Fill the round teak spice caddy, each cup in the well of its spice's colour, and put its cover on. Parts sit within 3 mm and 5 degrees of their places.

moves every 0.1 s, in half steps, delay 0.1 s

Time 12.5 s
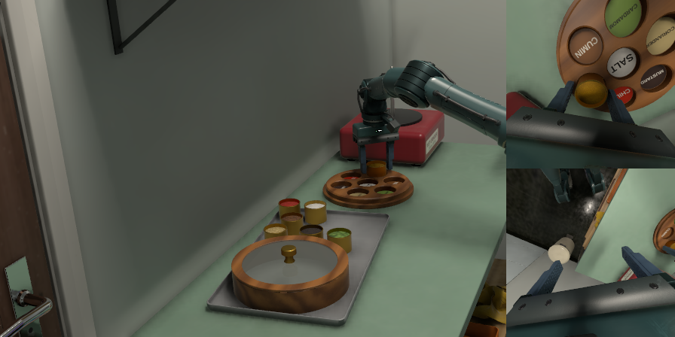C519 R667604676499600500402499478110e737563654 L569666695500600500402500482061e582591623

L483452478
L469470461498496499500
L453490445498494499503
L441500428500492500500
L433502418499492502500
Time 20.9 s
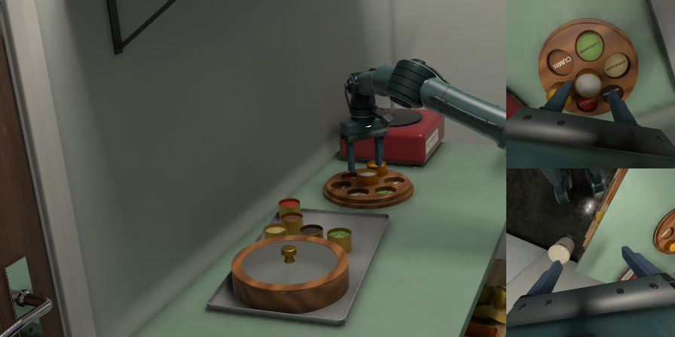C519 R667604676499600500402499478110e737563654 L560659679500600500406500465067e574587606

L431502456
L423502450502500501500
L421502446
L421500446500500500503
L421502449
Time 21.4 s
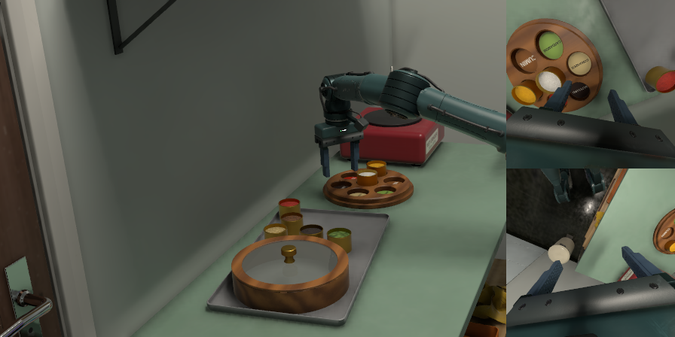C519 R667604676499600500402499478110e737563654 L541656666500600501406500465068e569590597

L421504449
L421508449
L422510447
L430512453
L439512462
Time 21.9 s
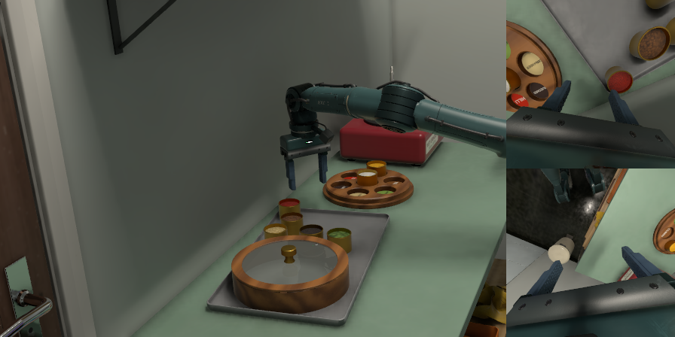C519 R667604676499600500402499478110e737563654 L519658652500600500406501465071e566596593

L459510475
L476506485
L489502492
hold
hold
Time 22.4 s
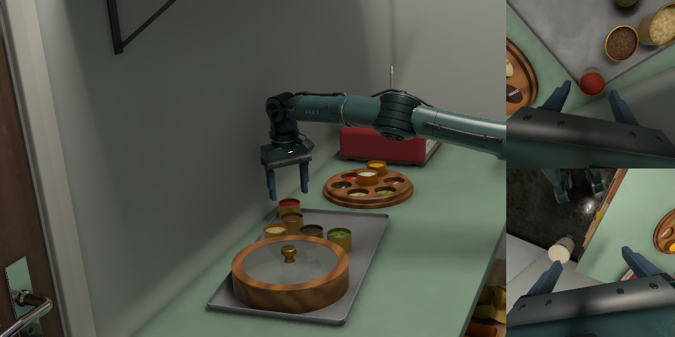C519 R667604676499600500402499478110e737563654 L509660646500600500406500465071e565600596

hold
hold
hold
L500500503
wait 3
L500510497
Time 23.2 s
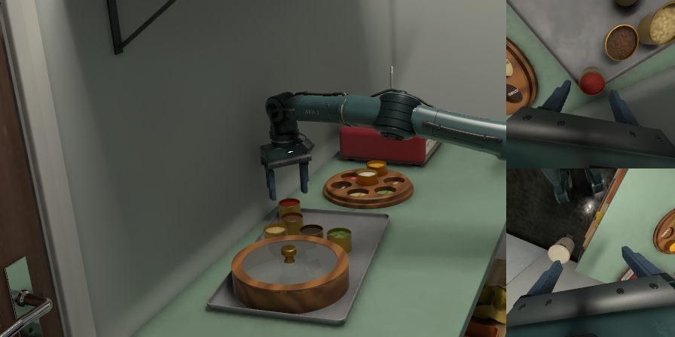C519 R667604676499600500402499478110e737563654 L509660646500600500406500465071e565600596

L499524494
L499534494
L500536497
L498532499
L498524499
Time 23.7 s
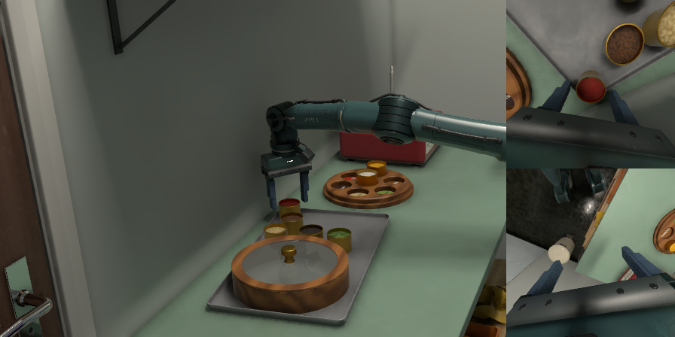C519 R667604676499600500402499478110e737563654 L509666645500600500406500465071e564602595

L500512500
hold
L500500500
L500500500500500500471
hold
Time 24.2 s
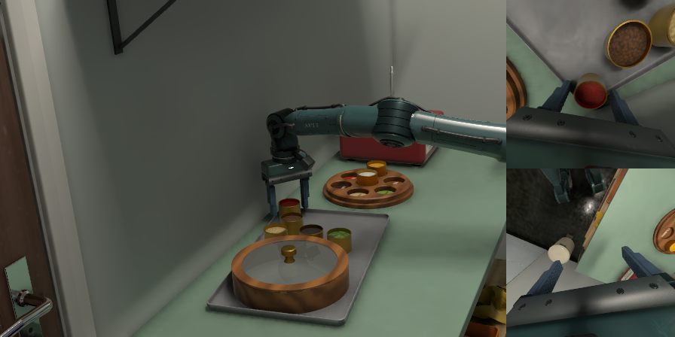C519 R667604676499600500402499478110e737563654 L509669645500600500406500465071e564603595

hold
hold
hold
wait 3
L500492500
L500482500
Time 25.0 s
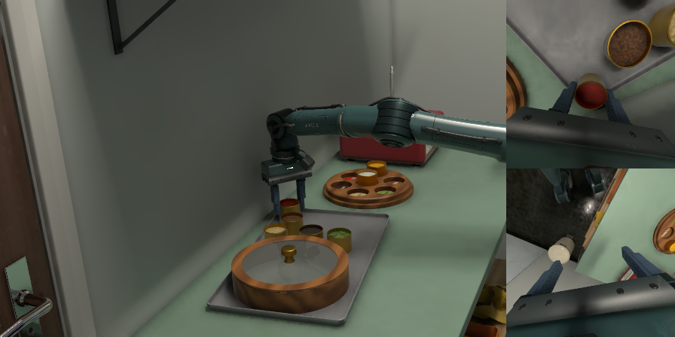C519 R667604676499600500402499478110e737563654 L509669645500600500406500465052e564603595

L500464500
L502448501
L507442507500498500500
L514444518500496500500
L529458535498492499500
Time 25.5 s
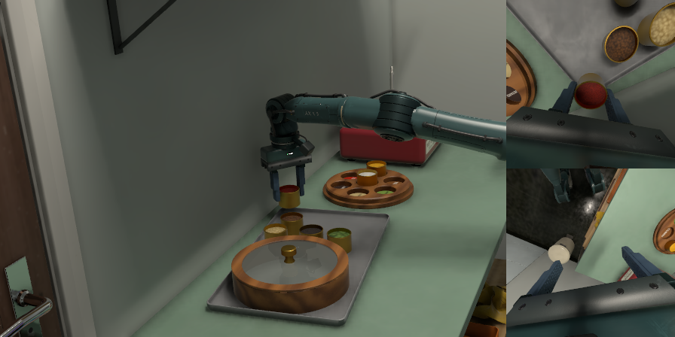C519 R667604676499600500402499478110e737563654 L509659646500600500407500464052e565600595

L545472551498488499500
L557488565500486500500e518474527
L564496572500486500500
L567500575500486500500
L567500575500486500500
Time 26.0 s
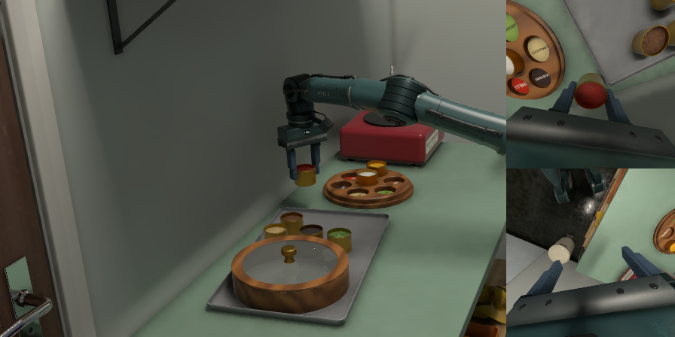C519 R667604676499600500402499478110e737563654 L522652660500600499411500455052e569593602

L567500575500486500500
L566500576501488498500
L566500576501488498500
L566500574500486500500
L559500566500486500500
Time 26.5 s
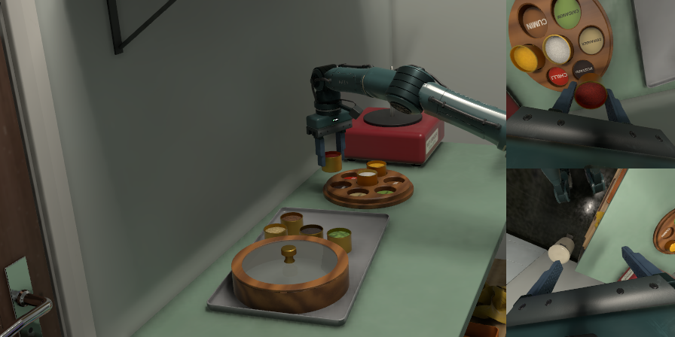C519 R667604676499600500402499478110e737563654 L538653679500600499417500445052e576592615

L550500558500488500500
L537500541501490498500
L521502525
L509506511502498501500
L502510504
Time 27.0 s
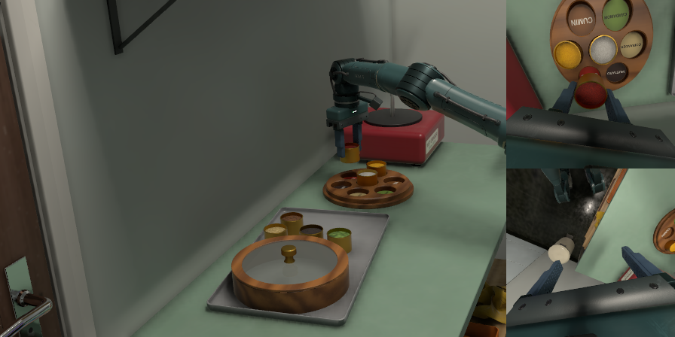C519 R667604676499600500402499478110e737563654 L552653694501600500424500436052e584594626

L498508499e491508496
hold
L498502499
hold
hold
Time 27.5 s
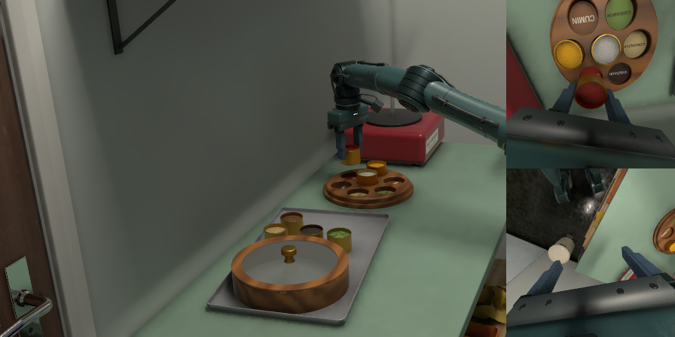C519 R667604676499600500402499478110e737563654 L552655694500600500424500435052e583595626

hold
L501512498
L501524498
L501536498
L500538500
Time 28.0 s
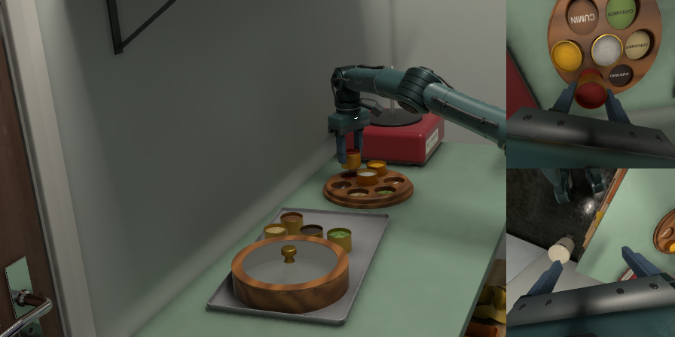C519 R667604676499600500402499478110e737563654 L552658694500600500424500435052e582596626

L500534500e503506507
L500528500e509498509
L502520501e509496509
L500514500e504500505
L500508500e502500504
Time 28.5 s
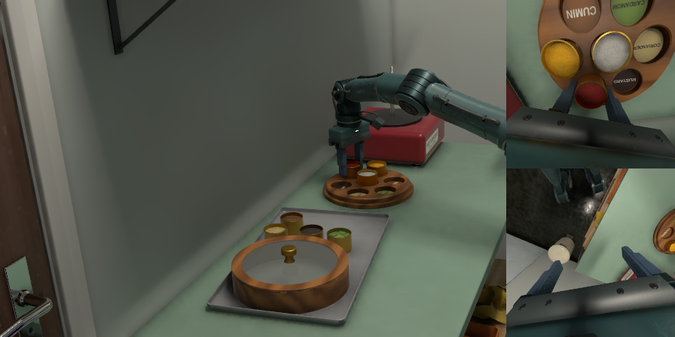C519 R667604676499600500402499478110e737563654 L552666694500600500424500435052e583597627

L500506500500500500510
L500502500500500500509
L500500500
hold
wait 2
L500478500
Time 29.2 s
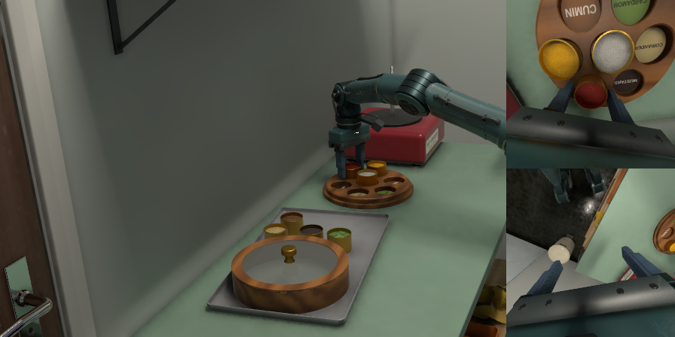C519 R667604676499600500402499478110e737563654 L552667694500600500424500435061e583597627

L500458497500500500504e495490494
L495446489500502500500
L485452477500506500503
L473470459500510500500
L462492439500514500503
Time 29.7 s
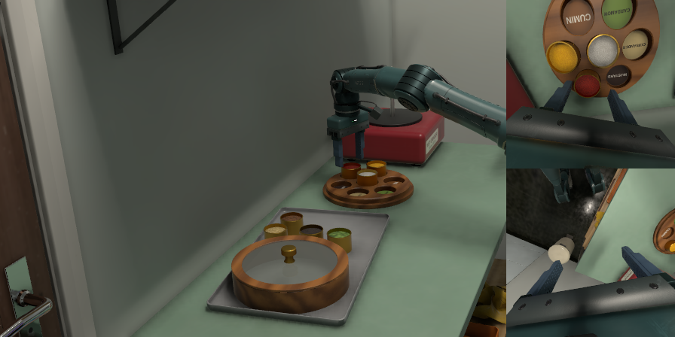C519 R667604676499600500402499478110e737563654 L551657692500600500422500437068e582593624

L451500421500518500500
L445500412500518500500
L443500408500518500500
L443500408498518499500
L443500408498518499500
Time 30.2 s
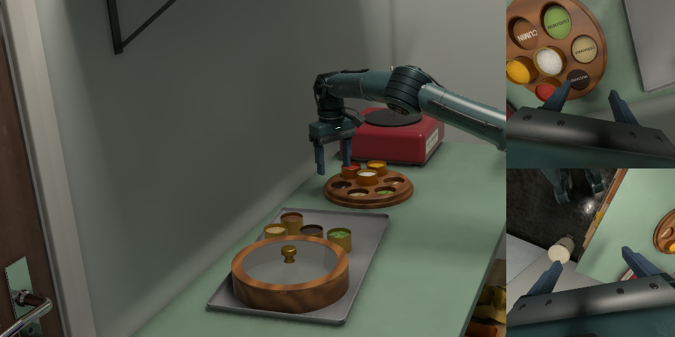C519 R667604676499600500402499478110e737563654 L538656671500600501413500450071e571590604

L444500409500518500500
L444502409499518502500
L443504408499518502500
L444506406500518500500
L443508408500516500500e489528443
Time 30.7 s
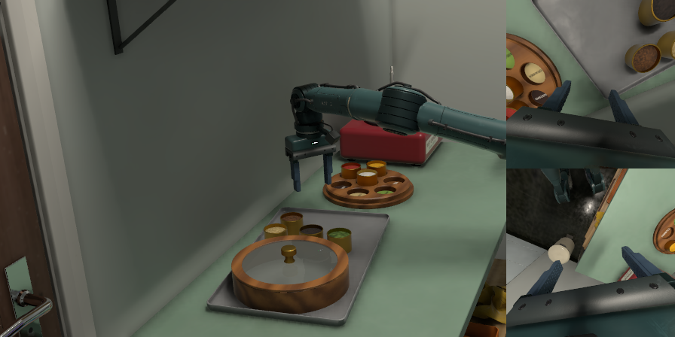C519 R667604676499600500402499478110e737563654 L524656648500600500407500464071e564595584

L449510417497516500500
L457510430497516500500
L470508449499512502500
L480504469499508502500
L492500487
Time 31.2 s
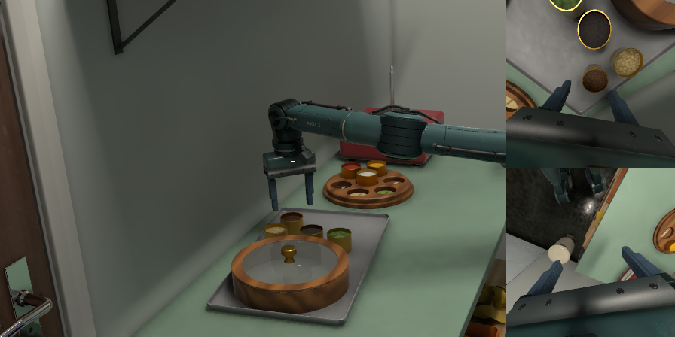C519 R667604676499600500402499478110e737563654 L511659627501600500402501479071e562603571

L498500496
L500500500500500500500
hold
L502502501
L502512501
L502524501
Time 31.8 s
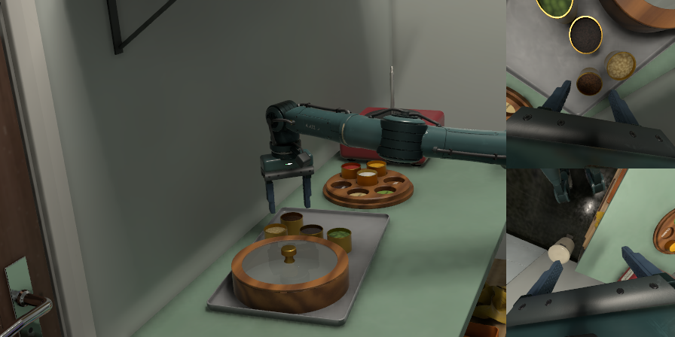C519 R667604676499600500402499478110e737563654 L509659624500600500402500482071e562604571

L502536501
L502540501
L500534500
L500526500
hold
